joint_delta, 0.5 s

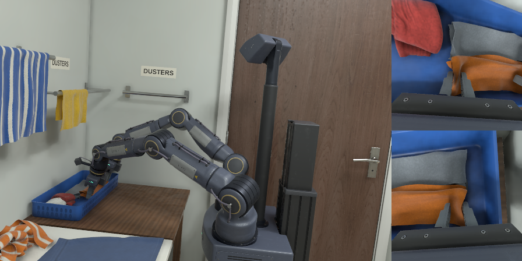R joints 7 53 -6 58 -13 48 -5, 685 -313 29, 30 3 -95, 0 -100 -3, 25. L joints -27 76 -4 39 -10 51 31, 684 -119 27, 31 -25 -92, 0 -96 26, 16. Torso joints 420. Base. Camera 131 1373 552, 8 -99 -13, -99 -9 8

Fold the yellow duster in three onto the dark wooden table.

R507501502494502503493517 L504492500513500494496526 B500500500
